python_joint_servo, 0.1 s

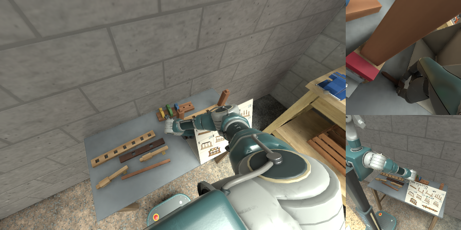R joints 43 32 -94 62 41 -80 140, 427 -295 17, -16 0 -99, 0 -100 0, 2, tips 15 34 124, 16 59 126, 6 43 71, -10 40 63, -21 39 57. Torso joints 897. Base. Head -27 56. Camera 116 -36 867, 50 -25 -83, -45 -89 0
arm.servo_j([0.745, 0.564, -1.642, 1.085, 0.709, -1.401, 2.438])
arm.gripper.move(0.002)
arm.move_thumb(0.015, 0.034, 0.124)
arm.move_index(0.016, 0.059, 0.126)
arm.move_middle(0.006, 0.043, 0.071)
arm.move_ring(-0.010, 0.040, 0.063)
arm.move_little(-0.021, 0.039, 0.057)
torso.move(0.897)
base.move(0.000, 0.000, 0.000)
head.move(-0.470, 0.977)

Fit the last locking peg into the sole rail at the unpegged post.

arm.servo_j([0.745, 0.562, -1.642, 1.081, 0.709, -1.399, 2.436])
arm.gripper.move(0.000)
arm.move_thumb(0.017, 0.052, 0.118)
arm.move_index(0.019, 0.042, 0.119)
arm.move_middle(0.006, 0.043, 0.069)
arm.move_ring(-0.010, 0.040, 0.060)
arm.move_little(-0.020, 0.040, 0.055)
